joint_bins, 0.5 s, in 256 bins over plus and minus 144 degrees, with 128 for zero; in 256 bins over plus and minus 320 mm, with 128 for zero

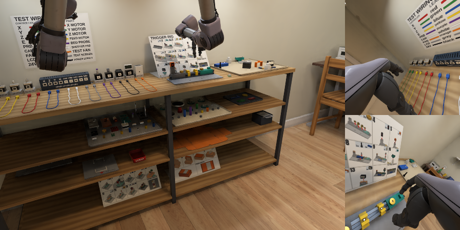R joints 10 23 89 -11 -84 65, 485 -511 1001, 0 0 -100, 41 -91 0, 34, tips 15 13 124, 23 80 126, 5 43 74, -11 40 66, -27 38 59. L joints 10 17 130 155 106 -143, 472 334 1141, 12 23 -97, -62 -74 -25, 96, tips 15 12 123, 26 -105 124, 5 -106 125, -16 -106 122, -40 -102 103. Torso joints 701. Base. Camera -799 303 1236, 83 -39 -39, -45 -89 -5

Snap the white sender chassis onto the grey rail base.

128 128 128 128 128 128 89 128 128 128 128 128 128 128 128 128 128 128 128 128 128 128 128 128 128 128 128 128 255 128 128 128 128 128 128 128 128 128 128 128 128 128 128 128 128 121 79 132
